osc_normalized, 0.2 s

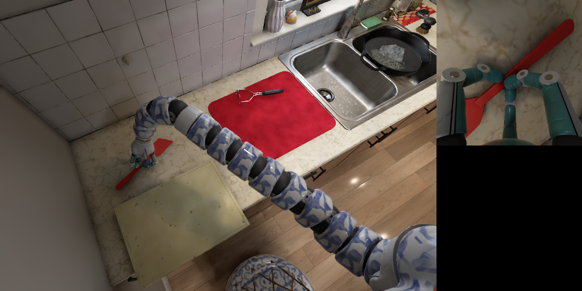R 830 282 13, -17 42 -89, 65 73 23, 8, tips 0 -19 132, 1 1 128, -13 10 132. Camera 335 182 916, 41 -23 -88, -49 -87 0

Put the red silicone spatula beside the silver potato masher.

[-0.001, -0.007, 0.118, 0.000, 0.000, 0.000, 1.00, 0.000, -0.007, 0.007, 0.010, 0.007, 0.011, -0.014, 0.004, 0.013]
